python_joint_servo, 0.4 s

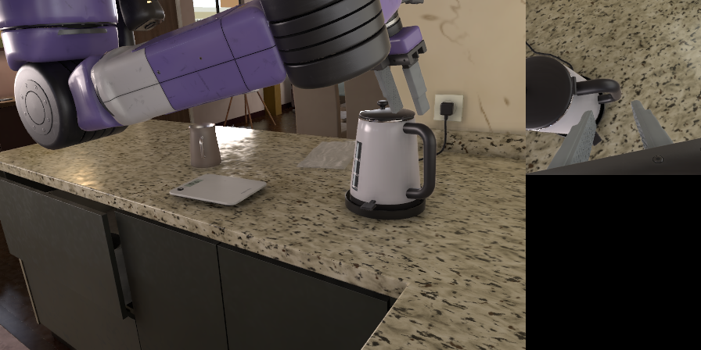R joints 63 100 -72 109 -94 87 44, 866 -99 254, 43 -3 -90, 6 -100 6, 49. Torso joints 426. Camera 259 -652 394, 44 84 -32, 87 -48 -7
arm.servo_j([1.100, 1.749, -1.264, 1.904, -1.648, 1.520, 0.760])
arm.gripper.move(0.049)
torso.move(0.426)

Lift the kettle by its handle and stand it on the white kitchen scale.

arm.servo_j([1.089, 1.704, -1.323, 1.895, -1.710, 1.479, 0.753])
